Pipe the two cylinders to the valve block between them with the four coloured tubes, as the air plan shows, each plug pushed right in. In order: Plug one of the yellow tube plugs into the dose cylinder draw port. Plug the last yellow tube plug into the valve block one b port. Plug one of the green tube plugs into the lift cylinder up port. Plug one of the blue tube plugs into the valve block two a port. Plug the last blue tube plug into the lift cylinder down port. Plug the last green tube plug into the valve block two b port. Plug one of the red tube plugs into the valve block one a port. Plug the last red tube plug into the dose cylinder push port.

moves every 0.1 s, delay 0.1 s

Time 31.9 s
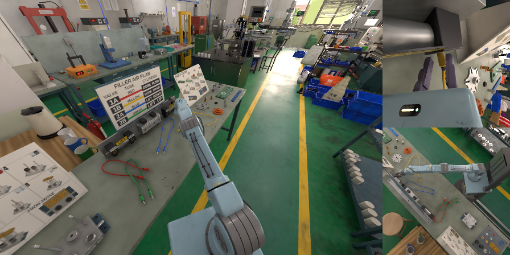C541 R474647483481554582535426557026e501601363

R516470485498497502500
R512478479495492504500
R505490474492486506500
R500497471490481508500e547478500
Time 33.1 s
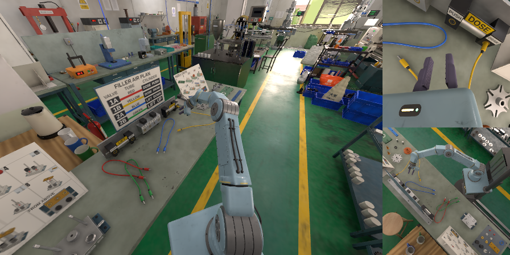C541 R480636447426566517492468594026e537579362

R501506466483479501500
R501510468483480500500
R500516473485483500500
R500524481490489500500
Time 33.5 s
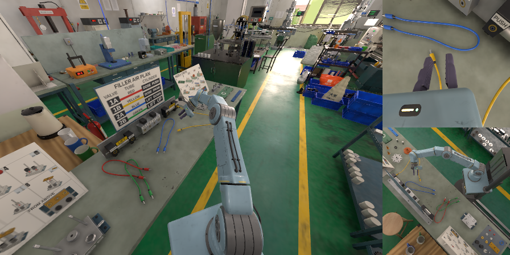C541 R480638432425563478464491593026e535588365

R500526490495494499500
R501522496
R500516499
R500508500
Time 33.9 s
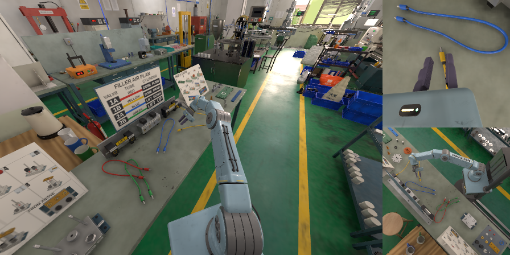C541 R480648426429560463454500589026e534596368

R500504500
hold
hold
hold
